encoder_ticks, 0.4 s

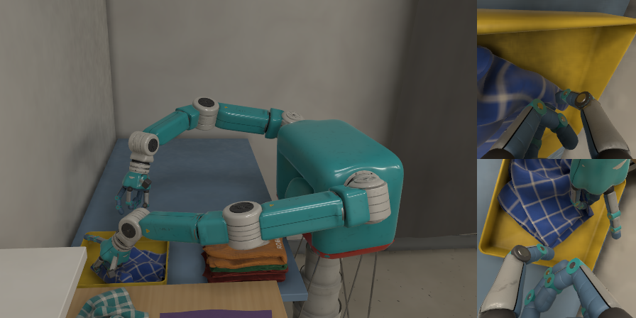R joints 100 34 -89 63 108 -60 77, 625 -63 135, 23 30 -93, 86 -51 4, 30, tips 0 -13 120, -17 0 77, 0 30 123, 12 0 97. L joints 85 18 -81 38 91 -43 -106, 714 50 31, 48 -33 -81, 74 64 19, 1, tips 0 6 121, -17 0 79, 0 -9 123, -98 0 106. Torso joints 355. Base. Camera 607 1088 786, -24 -89 -38, -97 24 4
3183,2434,1033,2765,3280,1363,2923,30,0,-13,120,-17,0,77,0,30,123,12,0,97,3018,2256,1123,2479,3078,1563,841,1,0,6,121,-17,0,79,0,-9,123,-98,0,106,355,0,0,2048

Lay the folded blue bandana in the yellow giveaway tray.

3167,2395,1037,2718,3277,1368,2912,29,0,-13,121,-17,0,80,0,30,123,18,0,87,3025,2270,1125,2486,3076,1552,863,0,0,0,118,-17,0,79,0,-1,119,-98,0,106,355,0,0,2048
